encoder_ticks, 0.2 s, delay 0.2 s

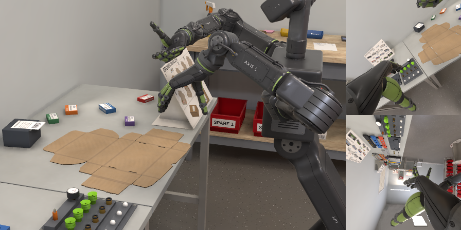R joints 113 25 -95 105 -25 1 -11, 454 162 1344, 45 74 49, -32 65 -69, 96, tips 15 -12 123, 21 106 124, 4 106 125, -13 107 122, -28 104 102. L joints 58 115 -21 127 110 -77 26, 295 387 1211, 0 0 -100, -100 0 0, 96, tips 15 12 123, 21 -106 124, 4 -106 125, -13 -107 122, -28 -104 102. Torso joints 450. Base. Camera -28 1659 1704, 25 -90 -36, -96 -27 1
3336,2331,971,3245,1763,2060,1917,96,15,-12,123,21,106,124,4,106,125,-13,107,122,-28,104,102,2702,3358,1811,3496,3299,1169,2345,96,15,12,123,21,-106,124,4,-106,125,-13,-107,122,-28,-104,102,450,0,0,2048

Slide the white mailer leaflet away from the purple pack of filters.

3303,2375,949,3246,2031,1727,2163,96,15,-12,123,21,106,124,4,106,125,-13,107,122,-28,104,102,2702,3358,1812,3495,3299,1168,2344,96,15,12,123,21,-106,124,4,-106,125,-13,-107,122,-28,-104,102,450,0,0,2048
